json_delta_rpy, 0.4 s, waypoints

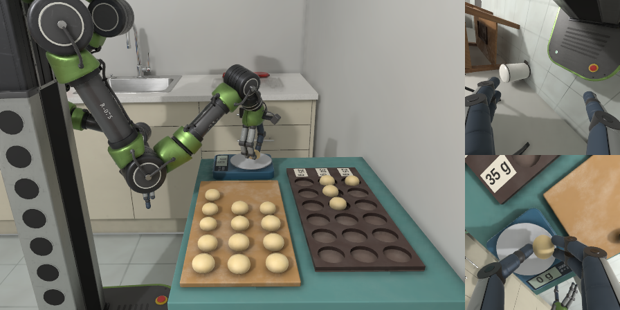R 506 -3 934, 0 -1 -100, -56 -83 1, 27, tips 0 -22 145, 12 22 146, -12 22 146. L 147 129 713, 16 -63 -76, -19 74 -65, 126, tips 0 75 145, 12 -74 147, -12 -74 147. Base. Camera 383 -1051 1351, 5 93 -38, 100 -6 -2

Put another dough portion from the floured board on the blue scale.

{"right": {"position": {"x": -4.9, "y": 49.3, "z": -22.1}, "rotation": {"roll": 0.3, "pitch": -0.1, "yaw": 0.5}, "grip": 0.09, "thumb": {"thumb_x": 0.0, "thumb_y": 5.5, "thumb_z": -1.4}, "index": {"index_x": 0.0, "index_y": -5.0, "index_z": -1.4}, "middle": {"middle_x": 0.0, "middle_y": -6.0, "middle_z": -1.6}}, "left": {"position": {"x": -0.4, "y": -0.1, "z": 0.2}}, "base": {"forward": 0.4, "left": 0.6, "turn_left": 0.0}}
